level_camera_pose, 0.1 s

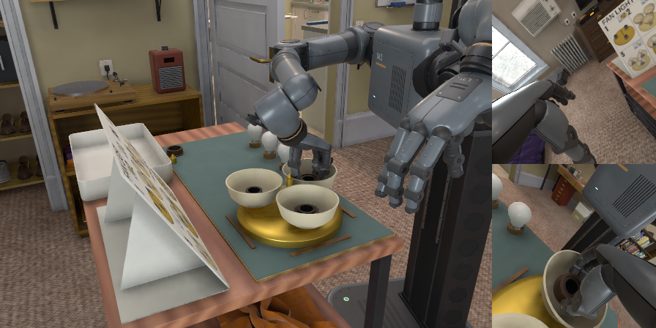R 133 438 886, 4 100 3, 82 -5 58, 45, tips 16 14 124, 26 76 124, 6 75 124, -13 41 64. L 217 242 472, 0 100 1, 88 -1 48, 96, tips 17 13 122, 29 -106 123, 6 -107 125, -18 -107 121. Camera 518, -1 41 91, 100 3 0
R533609472504600503582495558045t500500500i500500500m500500500r500500500 L554561368500600501588499548096t500500500i500500500m500500500r500500500

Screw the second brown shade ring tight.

R534610472505600501595495529029t502522496i499491499m500492498r500500497 L554560368500600500588499547096
